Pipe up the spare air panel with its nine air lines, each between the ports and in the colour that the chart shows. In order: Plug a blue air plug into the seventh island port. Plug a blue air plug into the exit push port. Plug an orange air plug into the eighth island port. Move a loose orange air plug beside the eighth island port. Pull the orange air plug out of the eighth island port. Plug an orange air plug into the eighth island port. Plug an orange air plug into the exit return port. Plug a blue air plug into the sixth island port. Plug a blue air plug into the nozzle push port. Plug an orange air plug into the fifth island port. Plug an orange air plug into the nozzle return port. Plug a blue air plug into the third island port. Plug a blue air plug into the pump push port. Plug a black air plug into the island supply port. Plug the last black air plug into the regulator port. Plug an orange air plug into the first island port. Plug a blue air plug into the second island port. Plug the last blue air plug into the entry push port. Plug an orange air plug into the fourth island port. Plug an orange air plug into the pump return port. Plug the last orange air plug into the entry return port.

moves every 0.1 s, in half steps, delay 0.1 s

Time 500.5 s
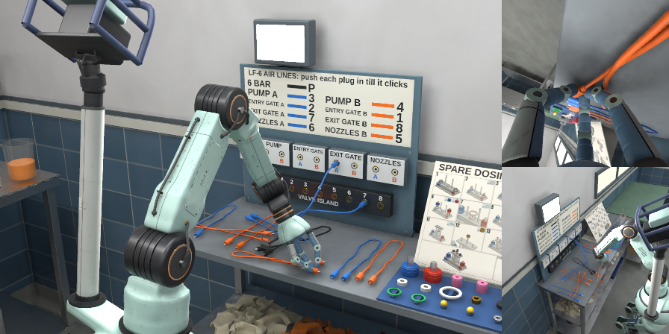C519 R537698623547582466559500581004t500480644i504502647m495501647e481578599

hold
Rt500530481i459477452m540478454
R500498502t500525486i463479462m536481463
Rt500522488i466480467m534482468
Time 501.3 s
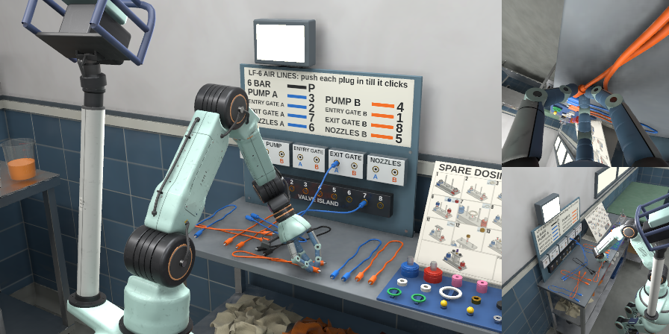C519 R537697623547582466559500581004t500479644i505502647m495501647e481578599

Rt500481499i501501498m498503500
Rt500480498
Rt500488499
Rt500502502
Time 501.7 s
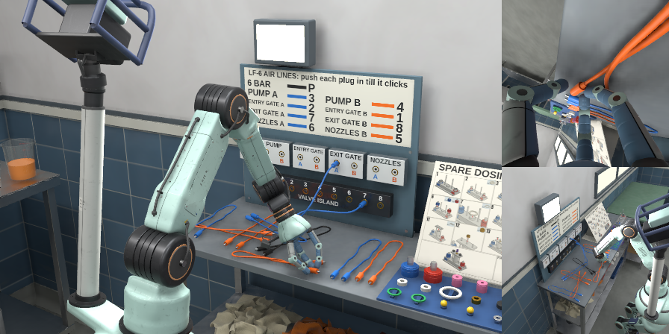C519 R537697623547582466559500581021t500459643i506503646m492503647e481578599

Rt500508503
Rt500508503
hold
hold
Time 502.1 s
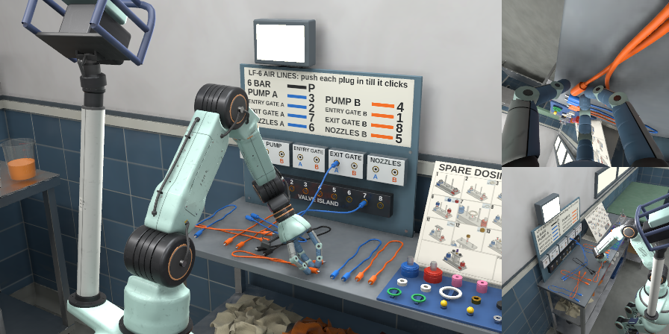C519 R537697623547582466559500581016t500467646i506503646m492504647e481578599

hold
hold
R503494508
R504486516500494502500
R502484520505468506500
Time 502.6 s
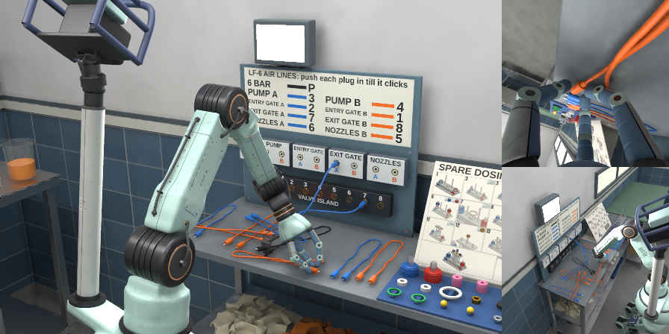C519 R537696624547582466558500581016t500468646i506503646m492504647e481578599

R502484518509442507500
R499486512508430503500
R497490510506430499500
R497492512506438495500
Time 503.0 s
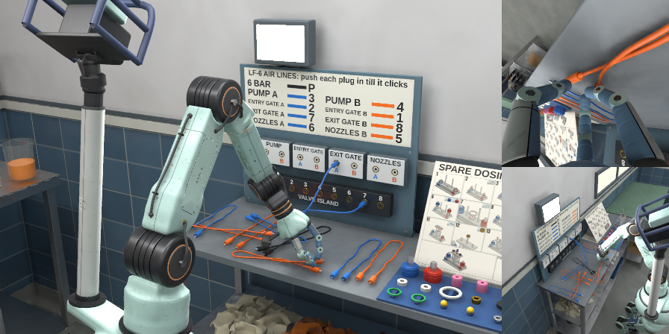C519 R538693629554584496513497599016t500468646i507503646m492504647e477571590

R497492512503448494500
R499494514502468496500
R503496514
R503498510
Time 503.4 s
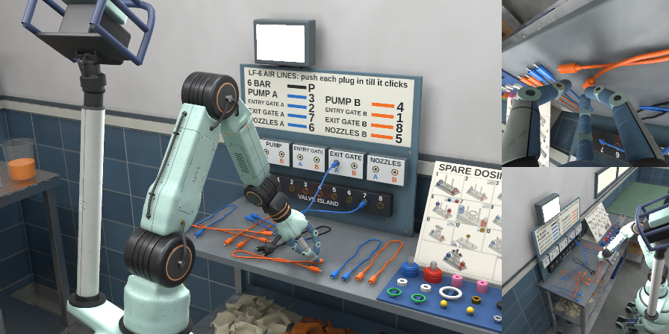C519 R538692632556582511488495599016t500468646i507503646m492504647e475569587

hold
hold
R495502507502492498500
R489506513502484498500
